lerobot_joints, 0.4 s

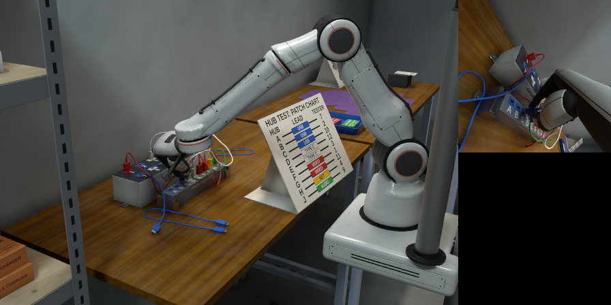R joints -35 26 104 -92 69 63, 654 158 961, 10 -57 -81, 97 -13 21, 0, tips 16 51 176, 24 75 178, 9 64 89, -15 60 80, -31 60 72. Torso joints 506. Base. Camera -199 1270 1560, 49 -80 -36, -85 -52 1
{"j1.pos": -35.0, "j2.pos": 26.5, "j3.pos": 104.1, "j4.pos": -92.3, "j5.pos": 69.0, "j6.pos": 63.1, "grip.pos": 0, "thumb_x.pos": 15.9, "thumb_y.pos": 51.3, "thumb_z.pos": 175.6, "index_x.pos": 24.1, "index_y.pos": 75.4, "index_z.pos": 177.6, "middle_x.pos": 9.3, "middle_y.pos": 63.9, "middle_z.pos": 88.7, "ring_x.pos": -14.6, "ring_y.pos": 60.3, "ring_z.pos": 79.5, "little_x.pos": -31.1, "little_y.pos": 59.6, "little_z.pos": 72.0, "t1.pos": 506.4, "forward.pos": 0.0, "left.pos": 0.0, "turn_left.pos": 0.0}

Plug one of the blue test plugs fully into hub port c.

{"j1.pos": -31.4, "j2.pos": 21.8, "j3.pos": 106.9, "j4.pos": -83.2, "j5.pos": 57.9, "j6.pos": 67.8, "grip.pos": 0, "thumb_x.pos": 24.5, "thumb_y.pos": 66.5, "thumb_z.pos": 171.5, "index_x.pos": 26.3, "index_y.pos": 59.2, "index_z.pos": 171.0, "middle_x.pos": 9.2, "middle_y.pos": 63.1, "middle_z.pos": 89.3, "ring_x.pos": -14.8, "ring_y.pos": 60.0, "ring_z.pos": 79.8, "little_x.pos": -30.3, "little_y.pos": 59.3, "little_z.pos": 72.3, "t1.pos": 506.2, "forward.pos": 0.0, "left.pos": 0.1, "turn_left.pos": 0.0}
